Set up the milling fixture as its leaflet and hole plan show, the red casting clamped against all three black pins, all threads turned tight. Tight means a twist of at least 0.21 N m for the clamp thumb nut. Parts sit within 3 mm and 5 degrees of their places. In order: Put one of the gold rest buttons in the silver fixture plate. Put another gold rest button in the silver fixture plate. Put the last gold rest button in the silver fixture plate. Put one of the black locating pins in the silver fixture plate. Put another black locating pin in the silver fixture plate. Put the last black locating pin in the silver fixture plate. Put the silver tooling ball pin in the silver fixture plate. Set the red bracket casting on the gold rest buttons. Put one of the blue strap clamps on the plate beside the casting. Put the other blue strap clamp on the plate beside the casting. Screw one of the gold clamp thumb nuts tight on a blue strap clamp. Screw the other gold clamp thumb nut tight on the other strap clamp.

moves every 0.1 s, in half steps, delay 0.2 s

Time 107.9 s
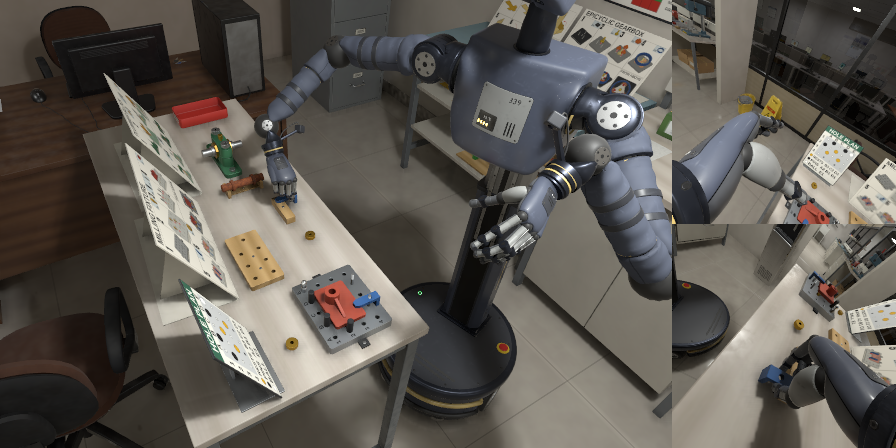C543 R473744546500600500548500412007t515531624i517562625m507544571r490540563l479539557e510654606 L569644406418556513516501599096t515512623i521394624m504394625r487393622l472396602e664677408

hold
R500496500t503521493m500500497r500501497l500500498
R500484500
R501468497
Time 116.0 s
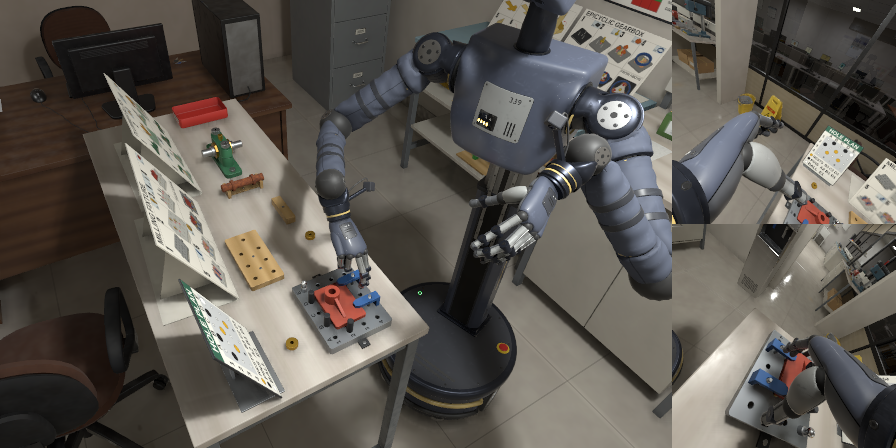C543 R519729457497600498548500412092t515494624i523599625m506603625r490540566l479540559e509688557 L569644406418556513516501599096t515512623i521394624m504394625r487393622l472396602e664677408

R446486437502542499500t500513500i501487500m500488500
R439486430500548500500t500511500i500494500m500488500
R437488427500550500500t500504500i500495500m500488500
R437492427499550498500t500502500i500497500m500495500
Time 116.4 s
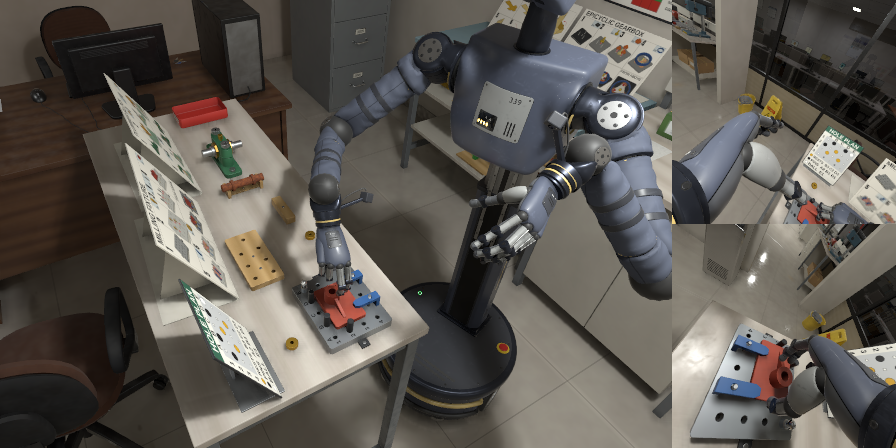C543 R509726445498600500522500402056t515512624i524581625m506587625r490540566l479540559e509688548 L569644406418556513516501599096t515512623i521394624m504394625r487393622l472396602e664677408

R435502425499552498500t500498500i500500501
R437512427500552500500t500505500i500497500m500499500r500500499
R441524431498548501500t500502500i500499500m500498500r500499500
R446538437498542501500t500506499i500496499m500496499r500500499
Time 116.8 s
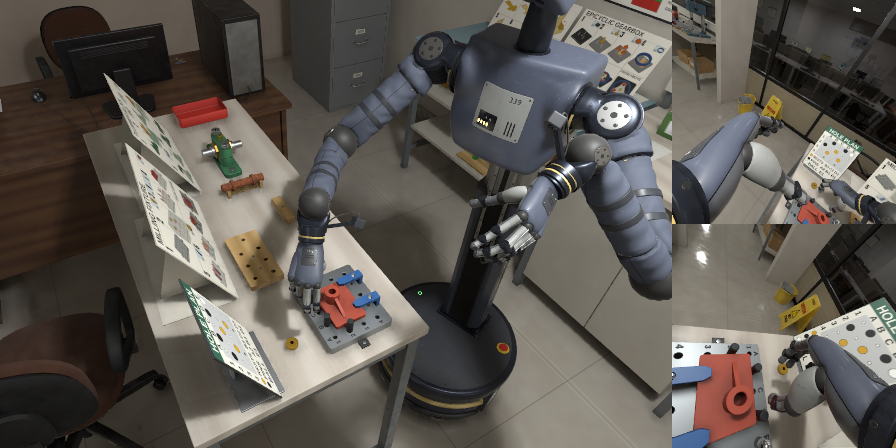C543 R496726428500600501484501401049t515515624i524579626m506579625r490540566l479540559e512686532 L569644406418556513516501599096t515512623i521394624m504394625r487393622l472396602e664677408

R458550453498532501500t500499500i500499500m500499500r500500501
R472556468499522503500t500499500i500501500r500501500
R485554484499512503500i500501501
R494544494498506501500i500501500
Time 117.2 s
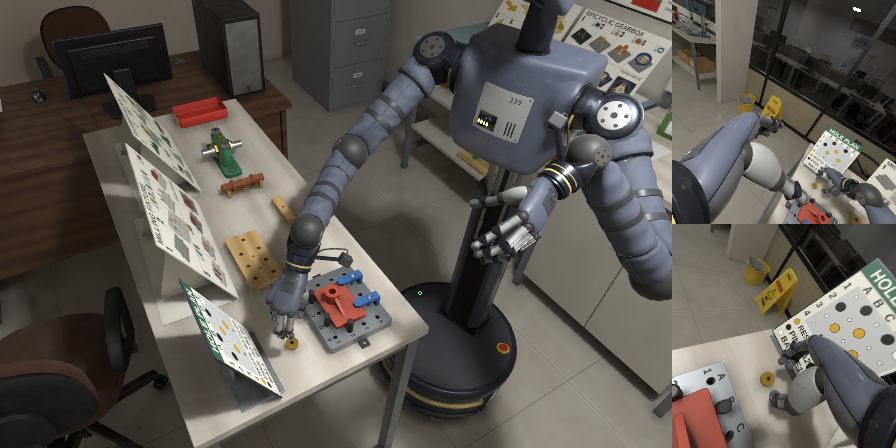C543 R485735416501600501457501410043t515518624i524576625m506577625r490540566l479540559e518683516 L569644406418556513516501599096t515512623i521394624m504394625r487393622l472396602e664677408

R497532499
R500518500
R500506500
hold
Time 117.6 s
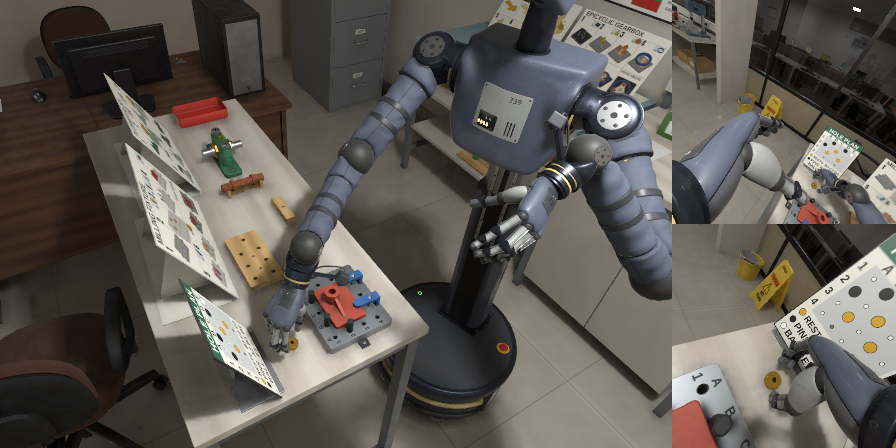C543 R484743415501600500453501412045t515517624i524577625m506577625r490541566l479540559e522683511 L569644406418556513516501599096t515512623i521394624m504394625r487393622l472396602e664677408

hold
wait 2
R500512500
R502522499
R502522499
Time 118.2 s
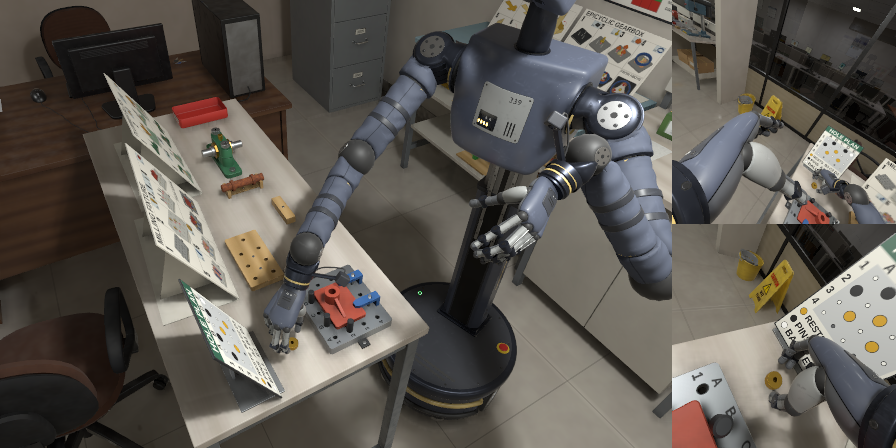C543 R484744415500600500453500412045t515517624i524577625m506577625r490541566l479540559e522683511 L569644406418556513516501599096t515512623i521394624m504394625r487393622l472396602e664677408

R500518500
hold
R501502502
hold
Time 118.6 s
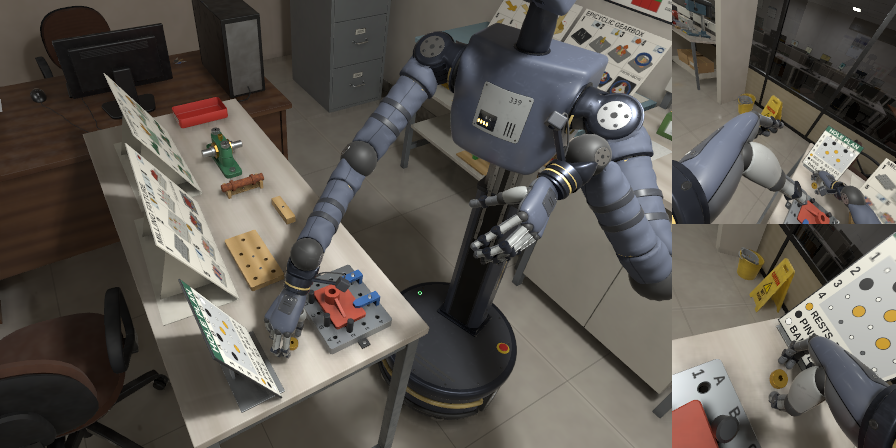C543 R484748414500600500453500412045t515517624i524577625m506577625r490541566l479540559e524683509 L569644406418556513516501599096t515512623i521394624m504394625r487393622l472396602e664677408

hold
Rt500504500i500496500m500496500
Rt500505500i500495500m500495500
Ri500495500m500495500
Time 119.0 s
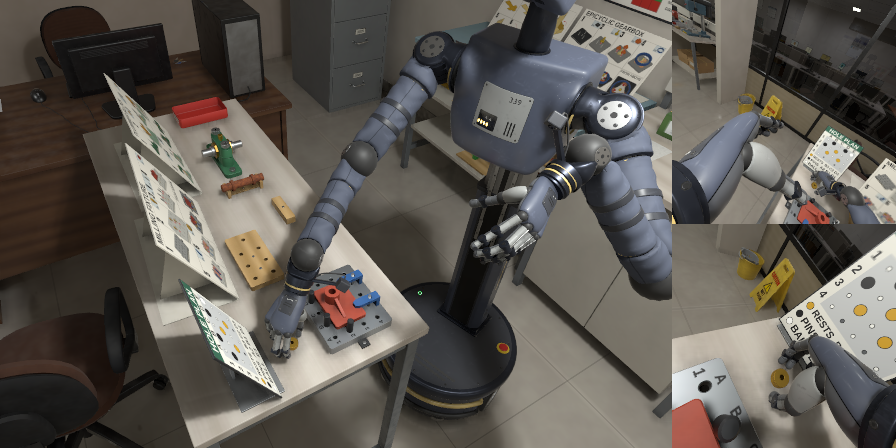C543 R484748415500600500453500412045t515517624i524577625m506577625r490541566l479540559e524684509 L569644406418556513516501599096t515512623i521394624m504394625r487393622l472396602e664677408

Rt500504500i500495500m500495500
Rt500503500i500495500m500495500
Rt500503500i500495500m500495500
Rt500503500i500495500m500495500
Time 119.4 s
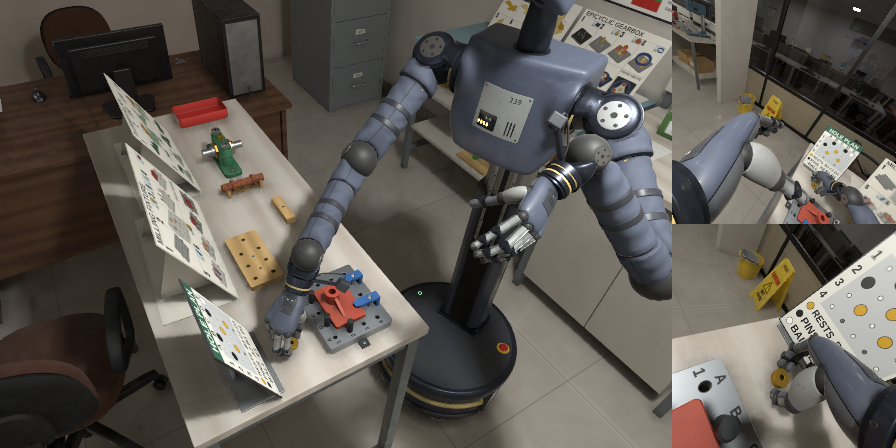C543 R484749415500600500453500412032t515523624i524570625m506570625r490541566l479540559e524684509 L569644406418556513516501599096t515512623i521394624m504394625r487393622l472396602e664677408

Rt500504500i500495500m500495500
Rt500504500i500495500m500495500
Rt500499500i499500500m500495500
Rt500504499i499498499m500499499
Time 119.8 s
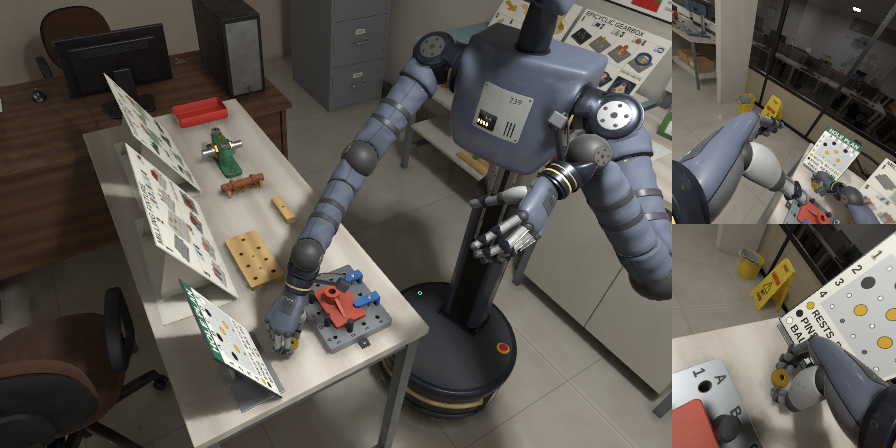C543 R484749415500600500453500412024t515525624i524565626m506565625r490541566l479540559e524684509 L569644406418556513516501599096t515512623i521394624m504394625r487393622l472396602e664677408

Rt500509498i499497499m500498498r500500498l500500498
Rr500500497
R500500500i500496499m500497499l501500497
Rr500500497
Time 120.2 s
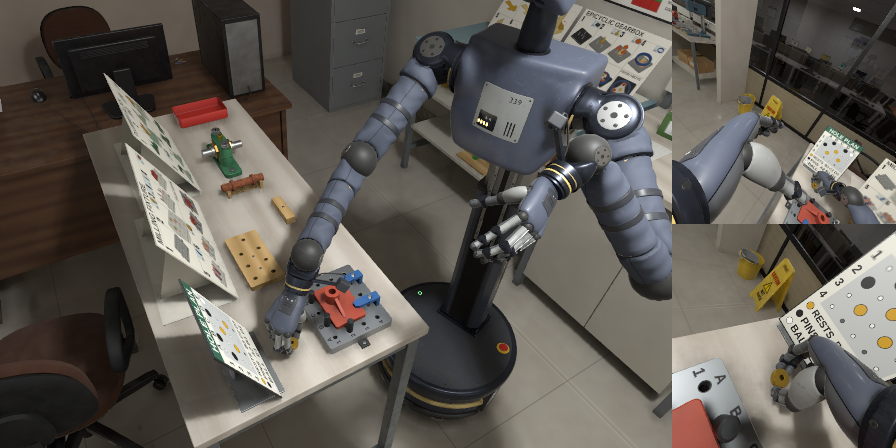C543 R484749415500600500453500412023t515526624i523565625m506564625r490541565l479540558e524684509 L569644406418556513516501599096t515512623i521394624m504394625r487393622l472396602e664677408

Rm500496499r500500497l501500498
Rt501508498l500500498
R500498500r500500497l500500498
R500486500
R501472502501498502500r500501497l500501498
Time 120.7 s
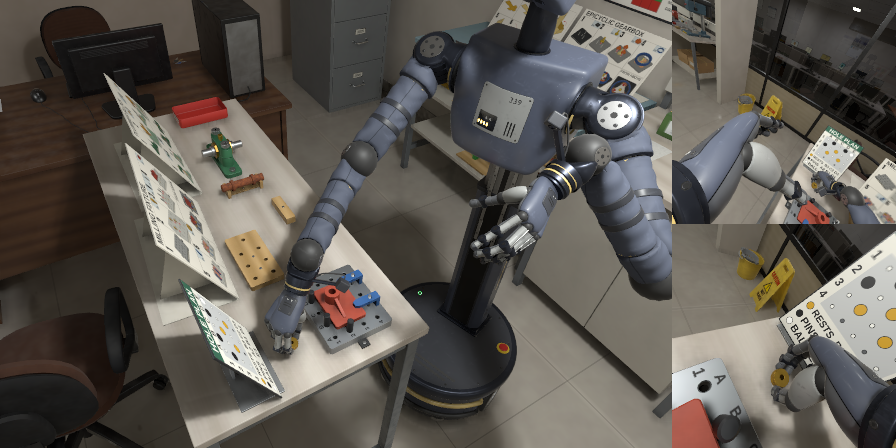C543 R484749415500600500453500412023t515526624i524564625m506564625r490540561l479540555e524683509 L569644406418556513516501599096t515512623i521394624m504394625r487393622l472396602e664677408

R512452507499490503500e476502529
R526436514500480500500e469504544
R545434526501466497500t501509498i499495499m500496498r499501498l500501498
R559444533501454497500t501511498i499494499m500495498
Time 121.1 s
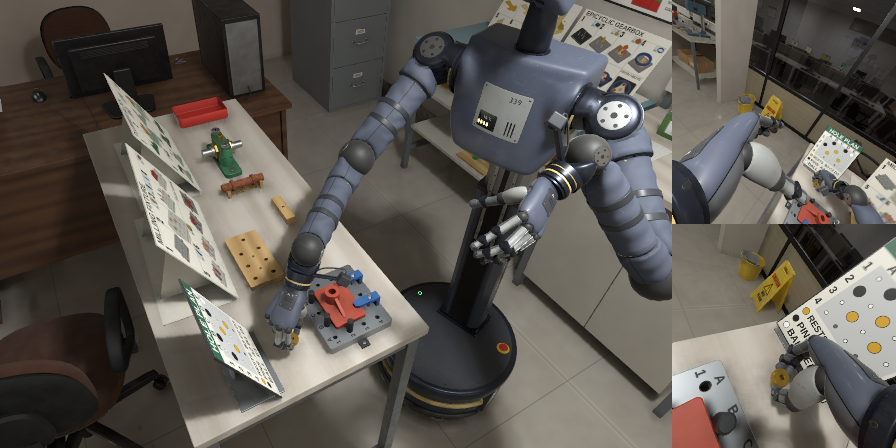C543 R485743415499600500456500410022t515526624i524564625m506564625r490541558l479541553e521684512 L569644406418556513516501599096t515512623i521394624m504394625r487393622l472396602e664677408

R566456536500450500500r500501499
R569466537500448500500i499494498r500502499
R570478539501446497500
R567484538501446497500
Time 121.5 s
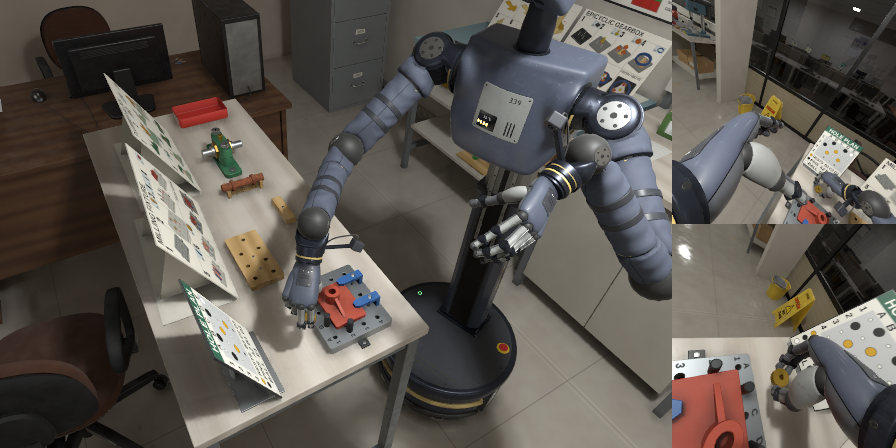C543 R497730422499600500485500401022t515527624i524564626m506563625r490542556l478542551e515686524 L569644406418556513517501599096t515512623i521394624m504394625r487393622l472396602e664677408

R569488537502446499500
R569492537502446499500
R566498536501448497500
R563502536501452497500
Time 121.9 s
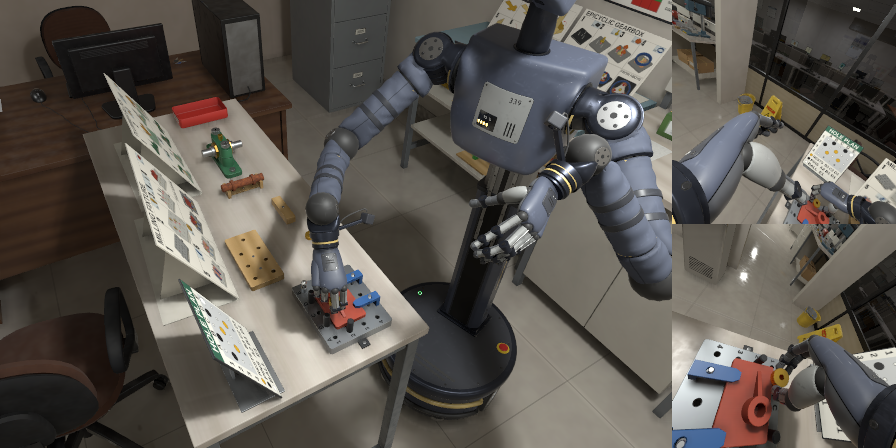C543 R511726430499600500525500403022t515527624i524564625m506563625r490543556l478542551e512687531 L569644406418556513517501599096t515512623i521394624m504394625r487393622l472396602e664677408

R558506532502456499500
R548510526502462499500
R536514520501470497500
R527516513501478497500
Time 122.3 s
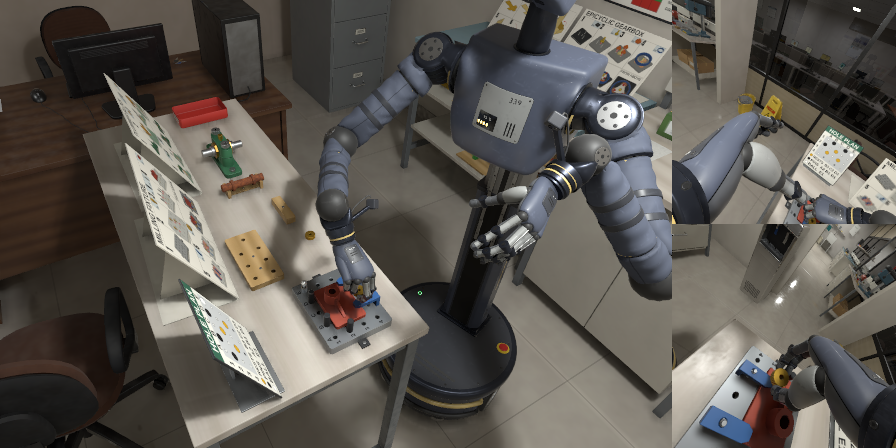C543 R525727438499600500557501418022t515527624i524564625m506563625r490543556l478542551e512688534 L569644406418556513516501599096t515512623i521394624m504394625r487393622l472396602e664677408

R514516507
R504512502
R501506502500500500500
hold
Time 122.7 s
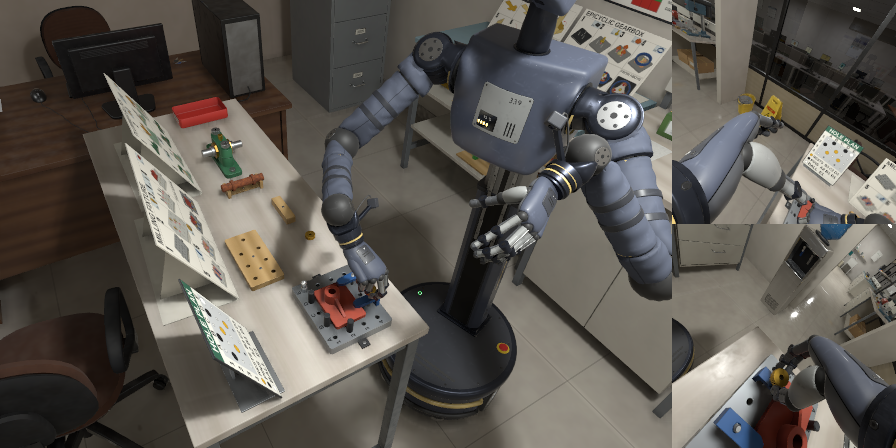C543 R531730441500600501570500429022t515527624i524564625m506563625r490543556l478542551e513689534 L569644406418556513516501599096t515512623i521394624m504394625r487393622l472396602e664677408

R500500500
hold
hold
R500502500
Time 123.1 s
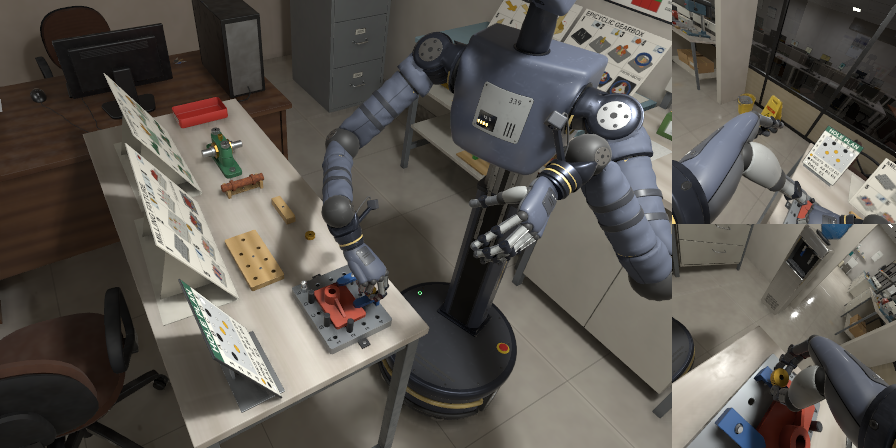C543 R531731441500600501570500429022t515527624i524564625m506563625r490543556l478542551e513689534 L569644406418556513516501599096t515512623i521394624m504394625r487393622l472396602e664677408

R500504500
R500506500
R500506500
R500506500
R500504500500504500500
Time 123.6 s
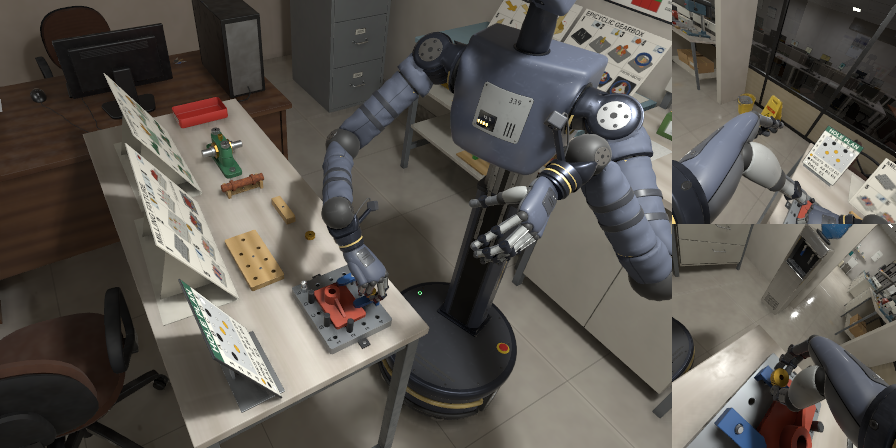C543 R531732441500600501570500429022t515527624i524564625m506563625r490543556l478542551e514689534 L569644406418556513516501599096t515512623i521394624m504394625r487393622l472396602e664677408

R500502500500528500500
R500502500500556500500
R499502503500576500500
R499502503500586500500t502511497
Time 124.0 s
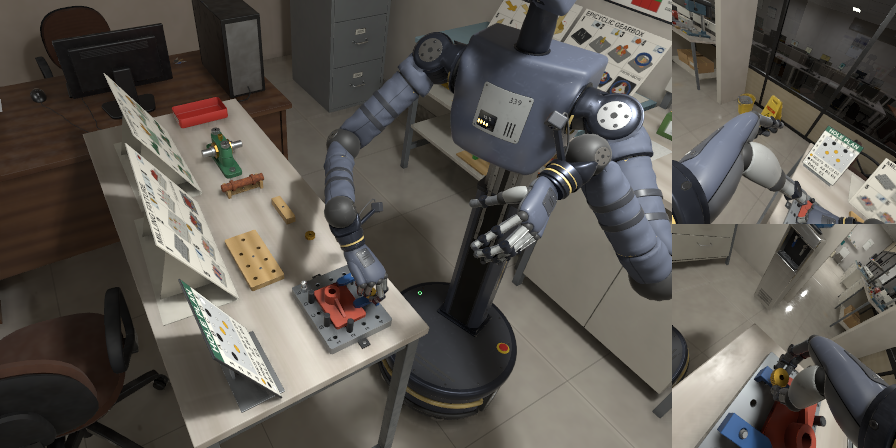C543 R531732441500600501559501419022t515527624i524564625m506563625r490543556l478542551e514690536 L569644406418556513516501599096t515512623i521394624m504394625r487393622l472396602e664677408

R500502500500588500500
R500502500500584500500
R500502500500564500500
R500502500500542500500
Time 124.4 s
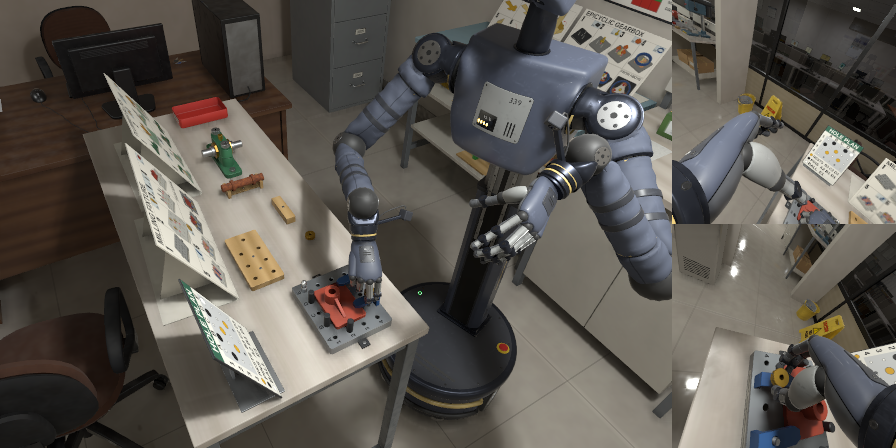C543 R531732441501600501501501400022t515527624i524564625m506563625r490543556l478542551e519697543 L569644406418556513516501599096t515512623i521394624m504394625r487393622l472396602e664677408

R500502500500522500500
hold
hold
hold
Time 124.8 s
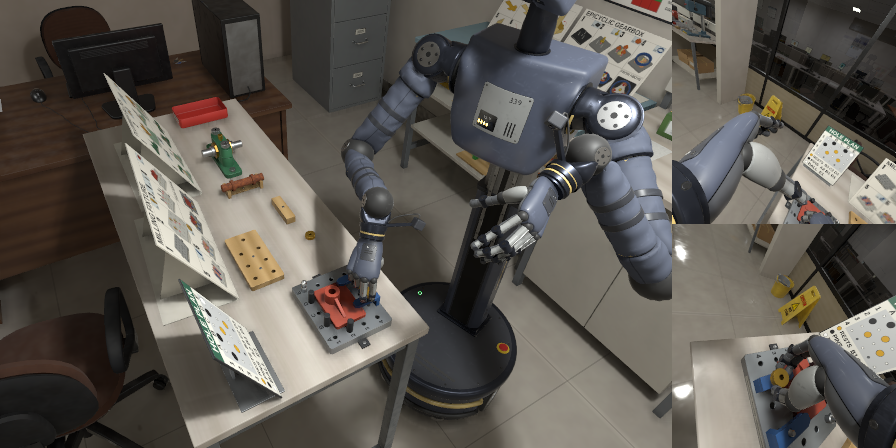C543 R531732441501600500474500403022t515527624i524564625m506563625r490543556l478542551e525702542 L569644406418556513516501599096t515512623i521394624m504394625r487393622l472396602e664677408

hold
R500500493499500503500t501506499i499497500m500498500
R500500486t501500500i500499500m500499500
R508500479t500499500i500502500m500502500
R516500473t501500500i501505500m500504500
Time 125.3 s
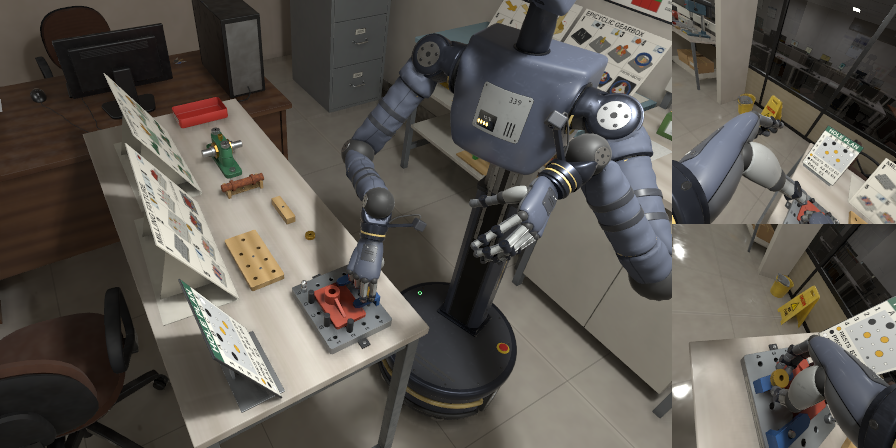C543 R531732440500600500474500403023t515525624i523563625m506562625r490543556l478542551e525702542 L569644407418556513516501599096t515512623i521394624m504394625r487393622l472396602e664677408

R513500468t501501499i500506500m500506500
R502500463
R486500466t501506499
R472500475t499509499i500501500
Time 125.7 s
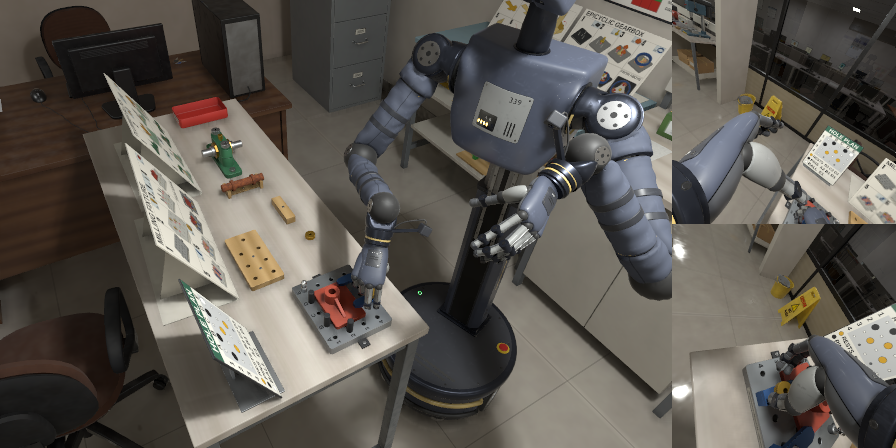C543 R533732435500600500474500403037t515515625i524568625m506567625r490543556l478542551e527702537 L569644407418556513516501599096t515512623i521394624m504394625r487393622l472396602e664677408

R466500491t497509499
R461500506t492509499
R464502521t490504499
R476504532t489497500 L495500503
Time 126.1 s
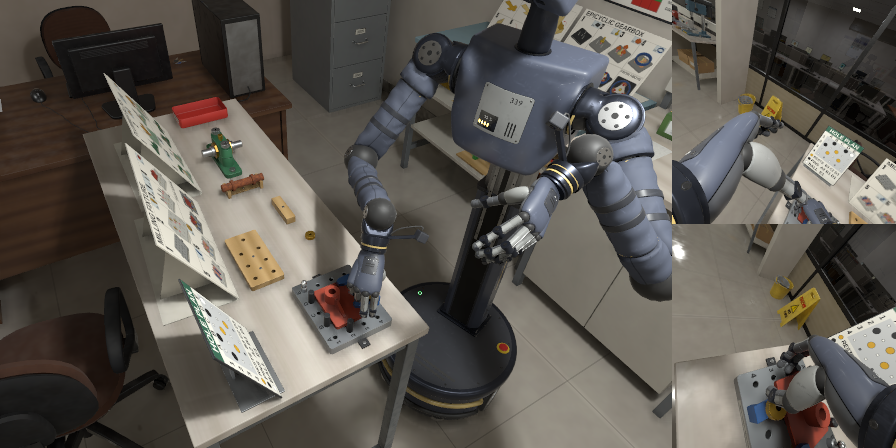C543 R530732431500600500474500403028t523525623i524569625m506568625r490543556l478542551e527700533 L569644406418556513516501599096t515512623i521394624m504394625r487393622l472396602e664677408

R494504539t491492501
R513502535t495488502
R527502523t499487502 L504498502
R531500508t502491501
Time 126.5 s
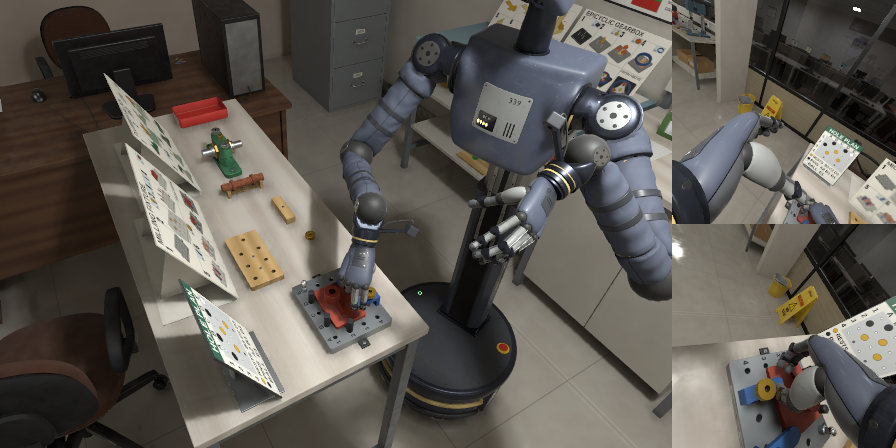C543 R526732437500600500474500404024t510529622i524569625m506568625r490543556l478542551e524700538 L568644406418556513517501599096t515512623i521394624m504394625r487393622l472396602e664677408

R529502493t504494501
R523500480t505498501
R513500473t506501500
R499498469t505504500
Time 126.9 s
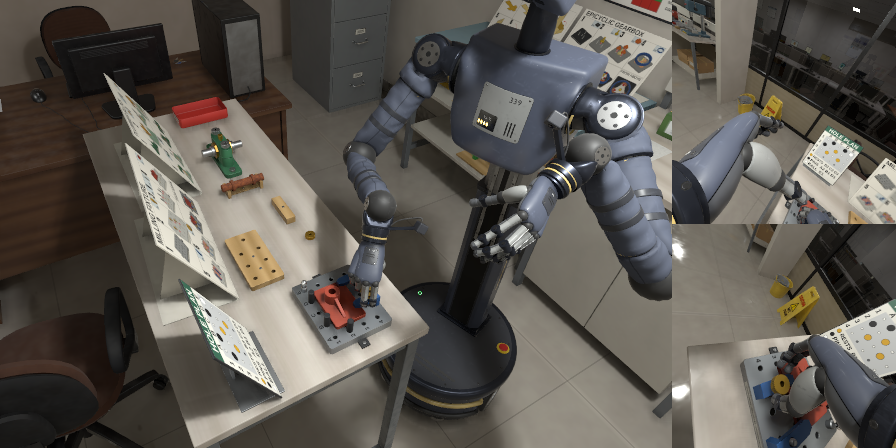C543 R532733438500600500474500403038t510515624i524569625m506568625r490543556l478542551e526702540 L569644407418556513517501599096t515512623i521394624m504394625r487393622l472396602e664677408

R486498471t503507500
R475500476t501511499
R466500488t497513499
R463502505t494511499
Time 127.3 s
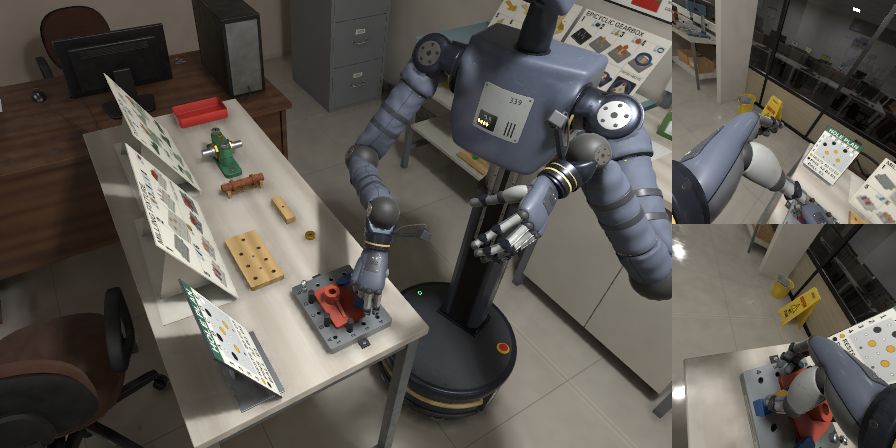C543 R532733432500600500474500403042t521512625i524569625m506568625r490543556l478542551e528701534 L569644407418556513516501599096t515512623i521394624m504394625r487393622l472396602e664677408

R464500521t491509499
R473502532t489502500
R491506539t489495501
R509506540t491490502
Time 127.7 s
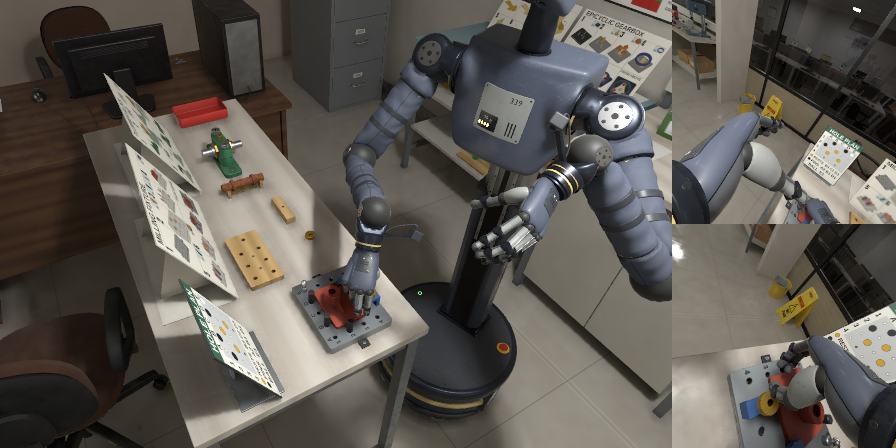C543 R527732433500600499474499404021t520532622i524569625m506568625r490543556l478542551e526700534 L569644406418556513516501599096t515512623i521394624m504394625r487393622l472396602e664677408

R524506527t495486502
R532504513t500485502
R533502496t504488501
R529500482t507493501
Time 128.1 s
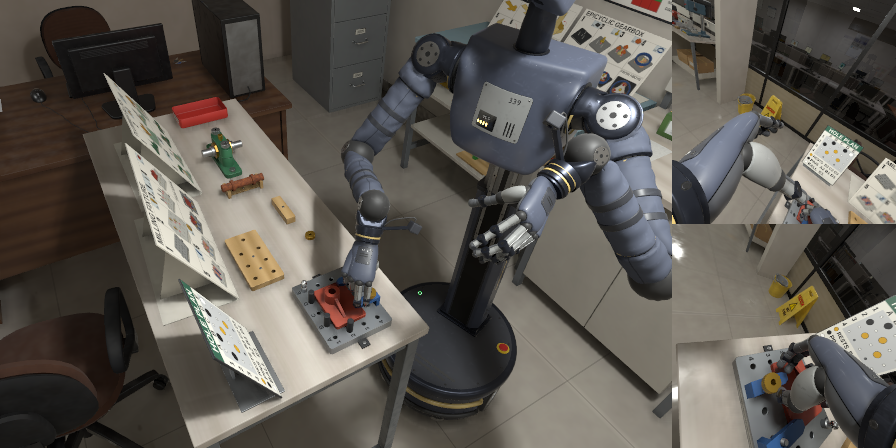C543 R528733439500600500474500404029t506525623i524569625m506568625r490543556l478542551e525701540 L568644407418556513517501599096t515512623i521394624m504394625r487393622l472396602e664677408

R516500473t507498501
R501500468t507503500
R486500471t505507500
R474500478t502510499
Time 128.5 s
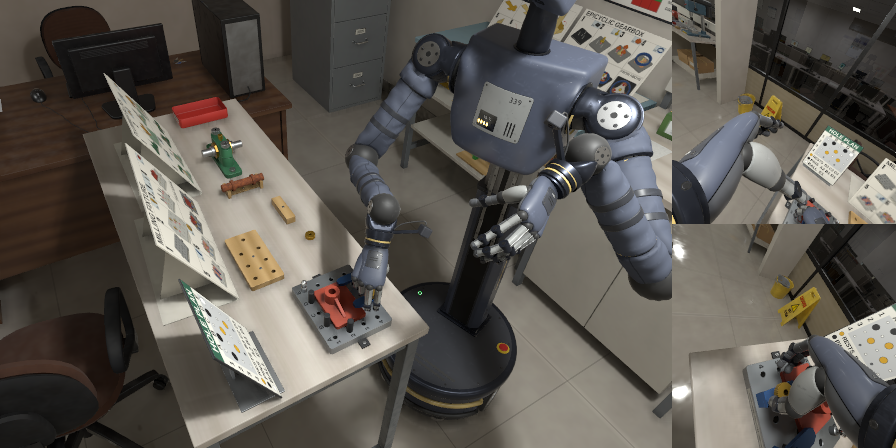C543 R533733435500600500474500403042t514511625i524569625m506568625r490543556l478542551e528702537 L569644407418556513516501599096t515512623i521394624m504394625r487393622l472396602e664677408

R466498491t498513499e482486495
R463500505t494512499
R462500519t493510499
R471502533t490503500
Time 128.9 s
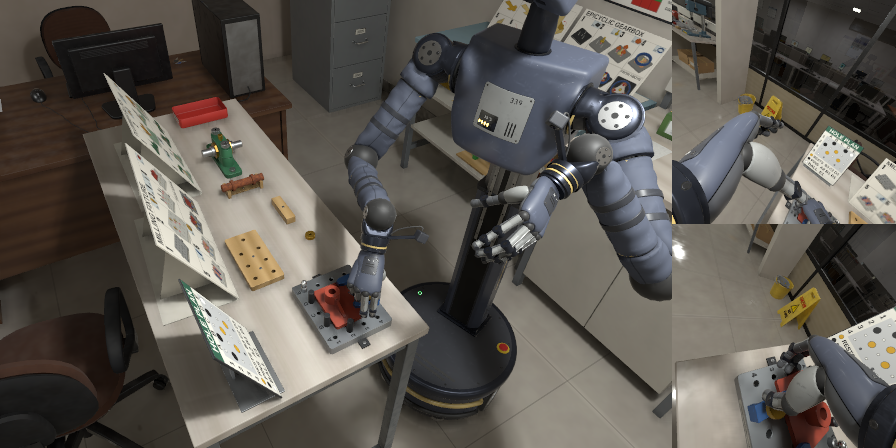C543 R530733431501600500474500403035t527519624i524569625m506568625r490543556l478542551e527700533 L569644406418556513516501599096t515512623i521394624m504394625r487393622l472396602e664677408

R488506541t488496501 L495500503
R507508541t488490502
R526508529t491485503
R535504513t497483503
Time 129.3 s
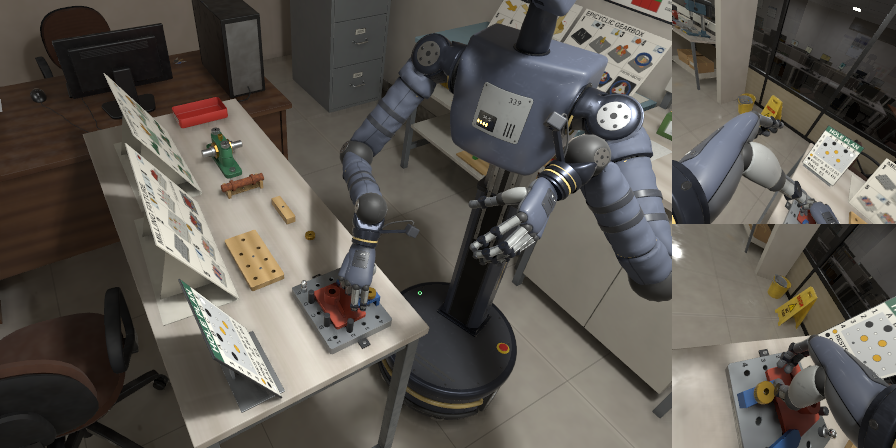C543 R525732436500600499473499404018t515536621i524569625m506568625r490543556l478542551e524700538 L568644406418556513516501599096t515512623i521394624m504394625r487393622l472396602e664677408

R534502497t501487502
R530502483t506492501 L503500498
R516502473t508498501
R501500468t507502500
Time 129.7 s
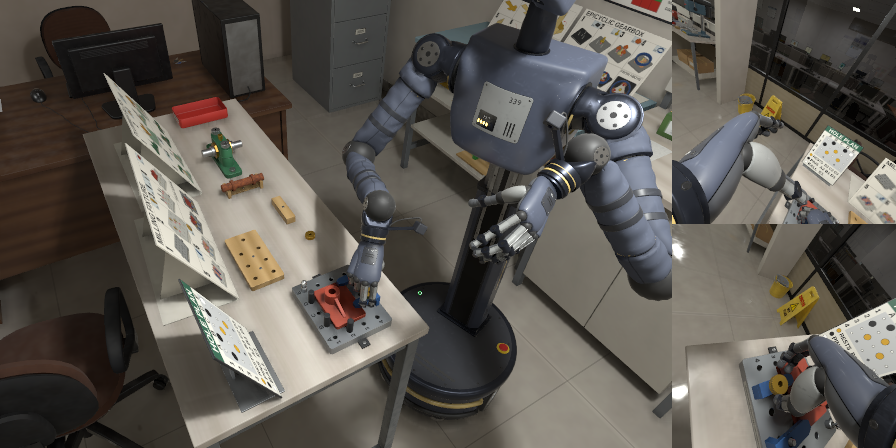C543 R531733438500600500474500403038t507516624i524569625m506568625r490543556l478542551e526702540 L568644407418556513517501599096t515512623i521394624m504394625r487393622l472396602e664677408

R488500470t507508500
R476500477t504512500
R465500489t500516499
R462500503t495517499
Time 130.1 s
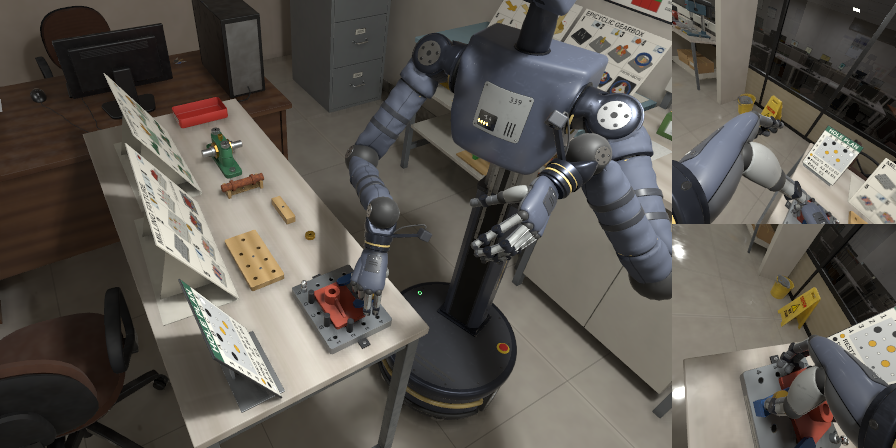C543 R532733432500600500474500403046t520508625i524569625m506568625r490543556l478542551e527701534 L569644407418556513516501599096t515512623i521394624m504394625r487393622l472396602e664677408

R462502519t493514498
R468502532t487510499
R485504540t485500500 L493500504
R506506539t487492501 L496498505
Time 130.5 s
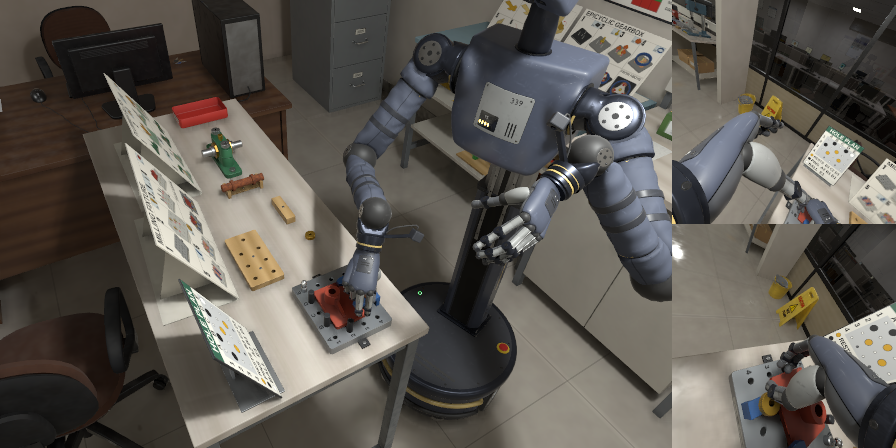C543 R527732432500600499473499404022t525531622i524569625m506568625r490543556l478542551e526700535 L569644406418556513516501599096t515512623i521394624m504394625r487393622l472396602e665677408

R523506528t491486502
R533504515t497484503 L506498501
R524502508t502486503
Rt506491502
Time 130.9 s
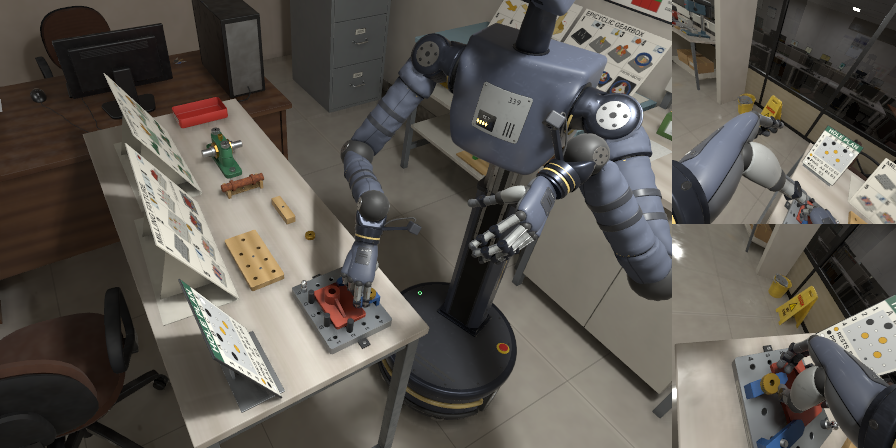C543 R528733439500600500474499404025t506529622i524569625m506568625r490543556l478542551e525701540 L568644407418556513517501599096t515512623i521394624m504394625r487393622l472396602e664677408

R503502501t508495501
Rt506502500i500501500m500502500r500499502l500499501
Rt504505500m500503500r500498504l500499504
Ri500501500r500496505l500499503 L500500500
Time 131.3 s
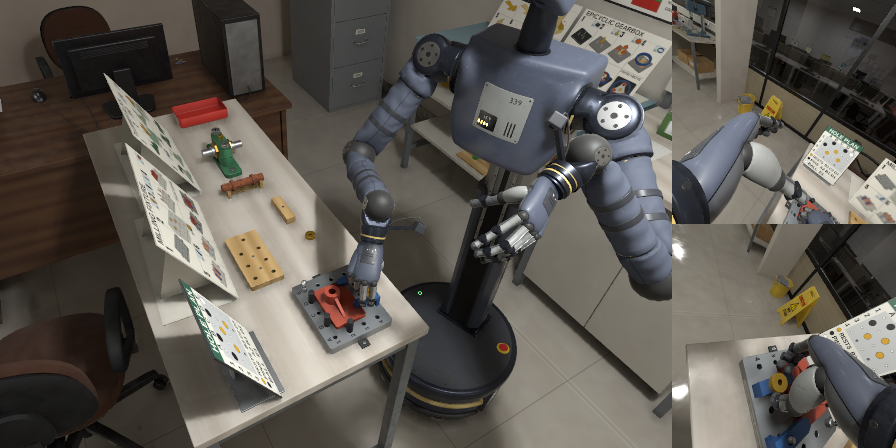C543 R530733439500600500474500403037t512517624i524569625m506568625r490543556l478542551e526702541 L569644406418556513516501599096t515512623i521394624m504394625r487393622l472396602e664677408

R502500499t501504500i500501500r500498506
R511500491t501504500l501498503
R519500481t501505500r500500502
R514500470r500501501l501499502
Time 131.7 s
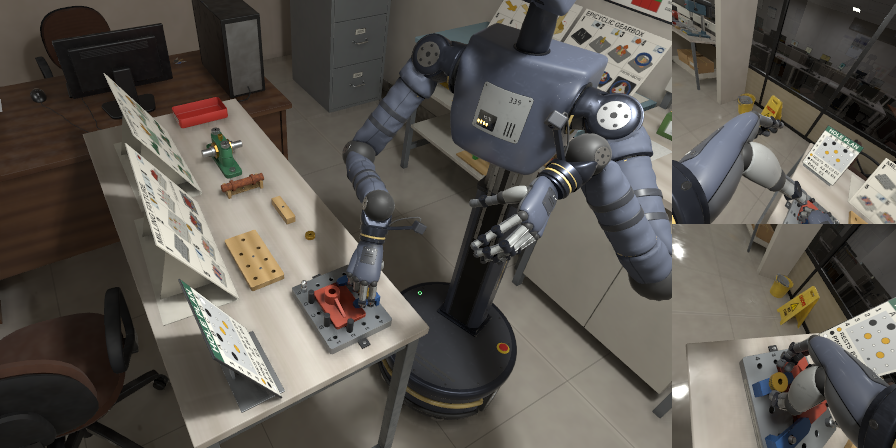C543 R530733439500600500474500403037t514519624i524571625m506571625r490540562l478540554e526702541 L569644407418556513516501599096t515512623i521394624m504394625r487393622l472396602e664677408

R501500464t503508499l500500501
R486498466t501511499l500501501
R472500475t499512498
R465500489t496510498
